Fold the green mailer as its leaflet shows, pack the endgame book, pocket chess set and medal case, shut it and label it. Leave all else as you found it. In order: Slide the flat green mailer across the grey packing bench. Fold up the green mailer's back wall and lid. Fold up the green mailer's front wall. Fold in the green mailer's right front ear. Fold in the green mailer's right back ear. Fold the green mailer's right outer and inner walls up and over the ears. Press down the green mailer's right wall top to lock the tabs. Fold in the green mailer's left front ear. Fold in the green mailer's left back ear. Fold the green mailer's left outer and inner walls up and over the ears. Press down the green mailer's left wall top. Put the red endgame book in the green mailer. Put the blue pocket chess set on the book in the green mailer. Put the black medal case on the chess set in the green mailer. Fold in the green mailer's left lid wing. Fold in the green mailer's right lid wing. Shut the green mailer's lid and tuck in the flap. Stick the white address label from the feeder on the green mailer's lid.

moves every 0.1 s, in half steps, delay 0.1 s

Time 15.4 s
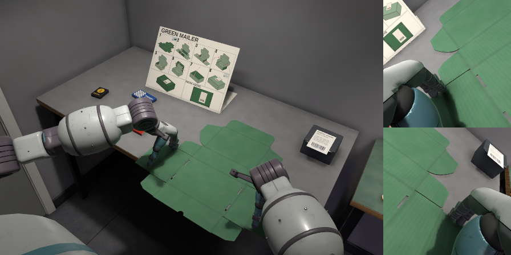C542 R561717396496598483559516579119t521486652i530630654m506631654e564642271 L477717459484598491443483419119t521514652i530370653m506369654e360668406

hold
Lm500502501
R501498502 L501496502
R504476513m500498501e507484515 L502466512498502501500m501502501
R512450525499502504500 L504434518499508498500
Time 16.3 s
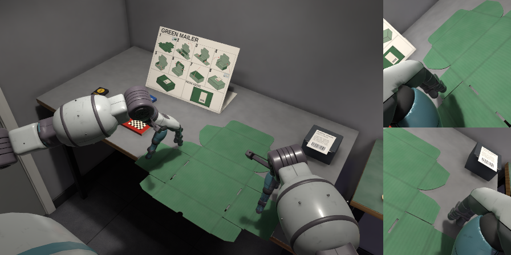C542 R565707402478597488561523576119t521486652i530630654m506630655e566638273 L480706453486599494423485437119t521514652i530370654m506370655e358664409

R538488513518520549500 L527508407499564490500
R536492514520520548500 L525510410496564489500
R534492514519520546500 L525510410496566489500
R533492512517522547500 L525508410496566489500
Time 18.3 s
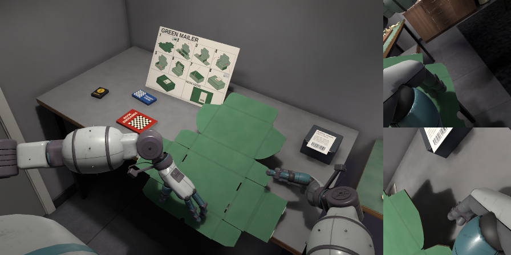C542 R570703424414511550543568559119t521486652i530630654m506630654e551658281 L494727405502600499414502551119t521514652i530370654m506369655e361669406

R424504558500506506500e480516521
R427510553500504506500
R456504533499504504500
R485498511
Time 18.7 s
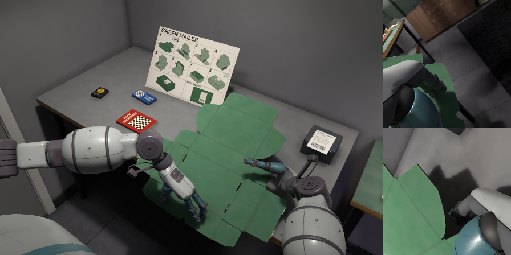C542 R554704436415507553542570558119t521486652i530630654m506630654e547662286 L494727405502600499414502551119t521514652i530370654m506369654e361669405

hold
R501502497 Lm499502500
hold
Lm499501500
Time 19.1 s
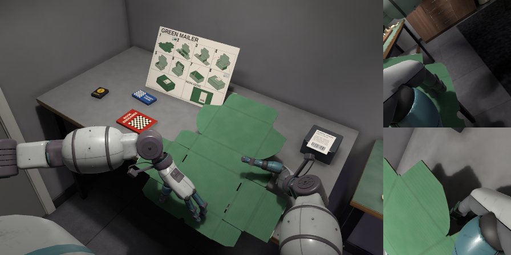C542 R554703436416507554542571557119t521486652i530630654m506630654e546662286 L494727405502600499414502551119t521514652i530370654m506370654e361669406

hold
R501500502
hold
hold
R500502500
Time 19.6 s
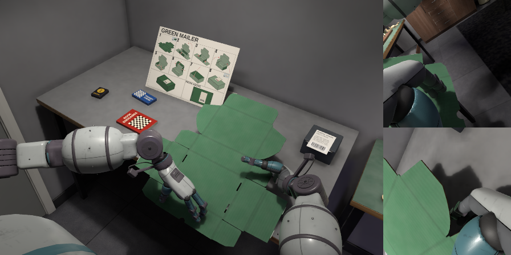C542 R554703437416507554542571557119t521486652i530630654m506630654e546662286 L494727405502600499414502552119t521514652i530370654m506370654e361669406

hold
L501488504506500498500
L506464511513500494500
L512448519521498487500
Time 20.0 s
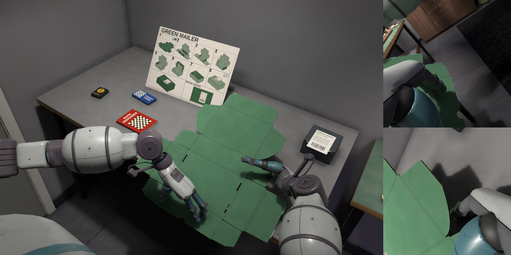C542 R554704437416507554542571557119t521486652i530630654m506630654e546662286 L494726405503600500414502552119t521514652i530370654m506370654e361668406

L520446529529498480500
L526458536538500475500m500499500
L531474543545500471500
L534488548548500468500
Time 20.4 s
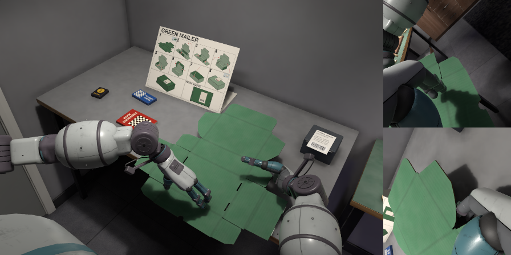C542 R554704437416507554542571557119t521486652i530630654m506630654e546662286 L499715412516597521414503552119t521514652i530370654m505370654e357666407

L535492550550500465500
L533498550552500464500
L532508548550498467500
L524522536541498472500
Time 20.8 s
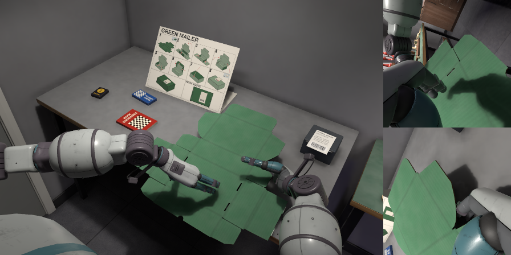C542 R554704437416507554542571557119t521486652i530630654m506630654e546662286 L507712424537577551416505553119t521514652i530370654m505370654e354670402

L512536517526500483500
L502544506516500491500
L501546502509500495500
R497498497506498494500 L498540501505500496500
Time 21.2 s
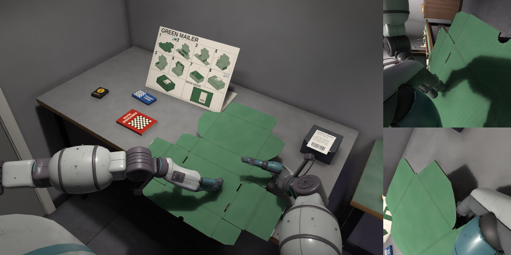C542 R554704437416507554542571557119t521486652i530630653m506630654e546662286 L511717429547559566416506554119t520514652i530370653m505370654e353677394

R493496490516496484500 L498528501
R486486483518494477500 Lt507499501i503500500
R479470475515490474500i501498501 Lt509499501
R476462470514490472500 Lt511499501i505500500
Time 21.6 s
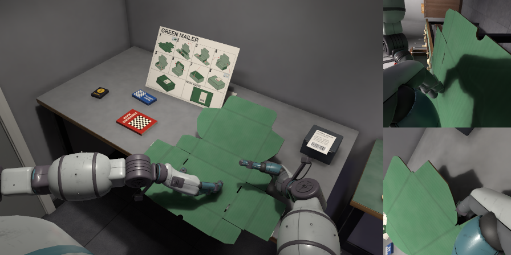C542 R552703434415510552547562563119t521486652i529632653m506630654e545664282 L511720429548556567416506554119t515514651i526370653m505370654e353679391

R471470463514490470500i501497501 Lt512498502
R468484460515488470500i501497501 Lt513498502i506501501
R468494460518488471500i501497501e501506445 Lt514498502i506502501
R469506457522486472500e492514448 Lt514497502i507502501
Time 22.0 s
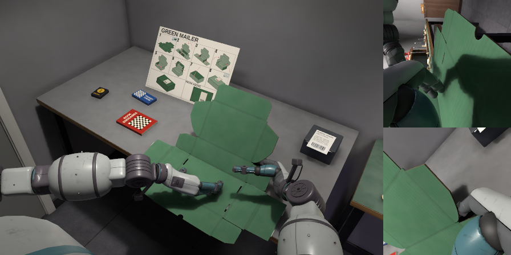C542 R547698426415523548553544572119t521486652i529630654m506630654e547664270 L512720429548556568416506554119t516515651i527370653m505370654e353679391

R471514457524484471500 Lt514498502
R479520461524480471500i501501500
R486526469522476472500 Lt513498501
R492530475520474470500i500502499
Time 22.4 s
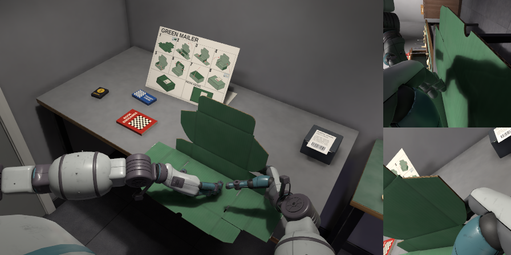C542 R541700417417534544552520583119t521486652i531627654m506630654e544668261 L512720429548556567417506555119t520514652i531369653m505370654e353678392

R497528478518474471500 Li502503501
R500524479515474470500
R500520481513474468500 Lt513497501i501504501
R503518482510474467500i499498501 Li501506501
